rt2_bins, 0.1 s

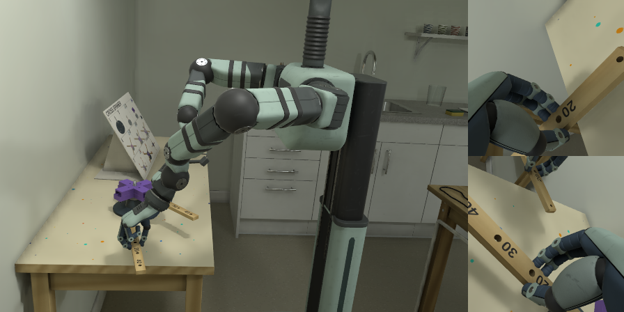R 469 41 79, -3 4 -100, 72 69 1, 16, tips 14 23 104, 21 52 105, 6 52 105, -9 36 47. L 533 257 61, 0 1 -100, -96 -28 0, 17, tips 12 -23 104, 20 -52 105, 5 -53 105, -8 -36 47. Base. Camera 412 1214 620, -11 -94 -31, -99 10 7

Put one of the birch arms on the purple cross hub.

0 129 127 128 128 128 128 250 127 127 128 128 128 128 129 129 129 128 128 128 128 128 128 128 128 128 249 128 128 128 128 128 128 128 128 128 128 128 128 128 128 128
